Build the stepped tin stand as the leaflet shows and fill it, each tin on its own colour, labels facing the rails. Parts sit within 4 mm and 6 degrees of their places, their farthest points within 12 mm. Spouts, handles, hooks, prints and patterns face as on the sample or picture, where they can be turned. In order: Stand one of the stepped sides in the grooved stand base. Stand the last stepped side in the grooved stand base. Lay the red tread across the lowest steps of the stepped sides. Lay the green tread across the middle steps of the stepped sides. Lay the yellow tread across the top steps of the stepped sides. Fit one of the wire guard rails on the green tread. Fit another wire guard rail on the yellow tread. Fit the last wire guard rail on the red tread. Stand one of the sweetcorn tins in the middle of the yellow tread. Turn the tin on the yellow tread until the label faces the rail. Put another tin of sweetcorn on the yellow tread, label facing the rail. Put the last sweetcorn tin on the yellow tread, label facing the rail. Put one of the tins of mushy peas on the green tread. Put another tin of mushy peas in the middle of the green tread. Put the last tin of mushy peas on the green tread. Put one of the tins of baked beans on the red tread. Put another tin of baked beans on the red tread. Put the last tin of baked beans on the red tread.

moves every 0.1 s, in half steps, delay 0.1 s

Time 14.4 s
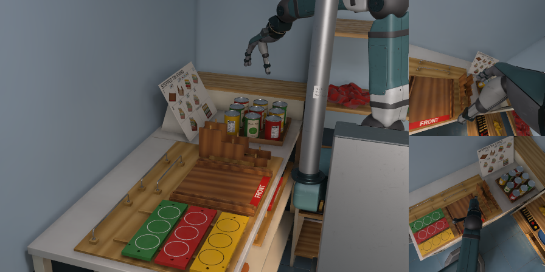C524 R544621660495600499449498586087t515496624i521597626m504599625e612549566

R485578561500528522500t500512500i500489500m500488500
R487582564501530524500t500512500i500488500m500488500
R488584564500530526500t500512500i500488500m500488500
R486584566500528526500t500512500i500488500m500488500
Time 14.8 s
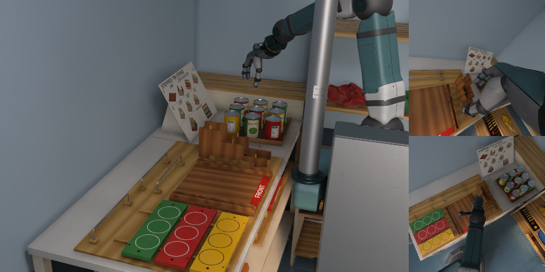C524 R540638673479598501469492595057t515511625i521582625m504584625e605552578

R485584567500528526500t500510500i500490500m500488500
R488584566501528529500t500508500i500495500m500495500
R488586564501528529500t500502500i500497500m500496500
R487586564499526528500t500499500i500499500m500499500
